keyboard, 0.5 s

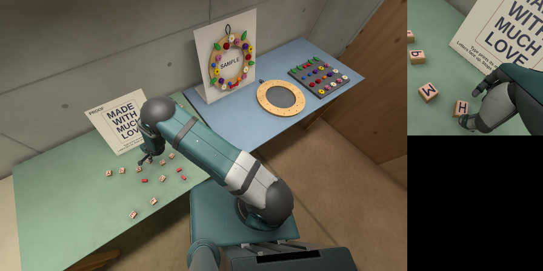R -310 894 356, -9 98 -20, -63 10 77, 25, tips 15 20 124, 15 75 126, 7 44 74. Base. Camera 945, 0 87 49, 100 0 0

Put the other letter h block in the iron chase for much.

> a1 f4 s1 i12 q19 l4
